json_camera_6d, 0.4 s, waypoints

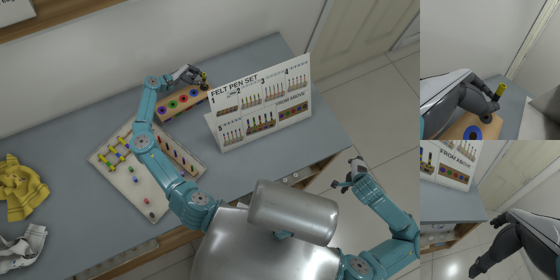R 498 130 1295, -1 38 93, 39 -85 35, 96, tips 15 -12 123, 21 106 124, 4 106 125. L -30 -250 1487, 89 29 34, -16 92 -35, 3, tips 16 -34 125, 16 -58 126, 6 -45 63. Base. Camera 1384, 0 -38 -93
{"right": {"position": [0.498, 0.130, 1.295], "rotation": [-0.919, -0.368, 0.142, 0.394, -0.851, 0.348], "gripper": 0.096, "thumb": [0.015, -0.012, 0.123], "index": [0.021, 0.106, 0.124], "middle": [0.004, 0.106, 0.125]}, "left": {"position": [-0.030, -0.250, 1.487], "rotation": [0.416, -0.261, -0.871, -0.165, 0.921, -0.354], "gripper": 0.003, "thumb": [0.016, -0.034, 0.125], "index": [0.016, -0.058, 0.126], "middle": [0.006, -0.045, 0.063]}, "base": [0.000, 0.000, 0.000]}

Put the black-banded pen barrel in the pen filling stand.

{"right": {"position": [0.498, 0.130, 1.295], "rotation": [-0.919, -0.368, 0.142, 0.394, -0.851, 0.348], "gripper": 0.096, "thumb": [0.015, -0.012, 0.123], "index": [0.021, 0.106, 0.124], "middle": [0.004, 0.106, 0.125]}, "left": {"position": [-0.030, -0.248, 1.489], "rotation": [0.425, -0.270, -0.864, -0.166, 0.915, -0.367], "gripper": 0.000, "thumb": [0.016, -0.043, 0.122], "index": [0.018, -0.048, 0.123], "middle": [0.006, -0.045, 0.063]}, "base": [0.000, 0.000, 0.000]}
